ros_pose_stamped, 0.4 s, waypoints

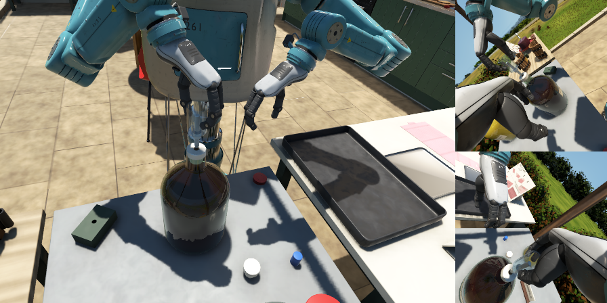R 458 -14 383, 1 -2 -100, 60 80 -1, 31, tips 15 22 124, 22 68 125, 3 68 125. L 364 137 322, 0 -1 -100, -55 83 0, 60, tips 15 -9 125, 22 -84 125, 4 -85 126. Base. Camera 886 0 671, -75 9 -66, 4 100 9
right_pose: {position: {x: 0.4585, y: -0.0135, z: 0.3826}, orientation: {x: 0.319, y: 0.948, z: -0.008, w: 0.006}}
right_gripper: {position: 0.0313}
right_thumb: {thumb_x: 0.0155, thumb_y: 0.0218, thumb_z: 0.1242}
right_index: {index_x: 0.0219, index_y: 0.0678, index_z: 0.1249}
right_middle: {middle_x: 0.0033, middle_y: 0.0683, middle_z: 0.1255}
left_pose: {position: {x: 0.3637, y: 0.1367, z: 0.3224}, orientation: {x: 0.288, y: -0.958, z: 0.003, w: 0.001}}
left_gripper: {position: 0.0604}
left_thumb: {thumb_x: 0.0151, thumb_y: -0.0088, thumb_z: 0.1245}
left_index: {index_x: 0.0216, index_y: -0.0836, index_z: 0.1252}
left_middle: {middle_x: 0.0038, middle_y: -0.0848, middle_z: 0.1257}
base: {forward: 0.0000, left: 0.0000, turn_left: 0.000}

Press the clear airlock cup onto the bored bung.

right_pose: {position: {x: 0.4582, y: -0.0144, z: 0.3680}, orientation: {x: 0.319, y: 0.948, z: -0.008, w: 0.006}}
right_gripper: {position: 0.0159}
right_thumb: {thumb_x: 0.0181, thumb_y: 0.0552, thumb_z: 0.1124}
right_index: {index_x: 0.0203, index_y: 0.0454, index_z: 0.1169}
right_middle: {middle_x: 0.0042, middle_y: 0.0554, middle_z: 0.1209}
left_pose: {position: {x: 0.3638, y: 0.1365, z: 0.3225}, orientation: {x: 0.288, y: -0.958, z: 0.003, w: 0.001}}
left_gripper: {position: 0.0609}
left_thumb: {thumb_x: 0.0152, thumb_y: -0.0080, thumb_z: 0.1245}
left_index: {index_x: 0.0215, index_y: -0.0838, index_z: 0.1252}
left_middle: {middle_x: 0.0038, middle_y: -0.0850, middle_z: 0.1257}
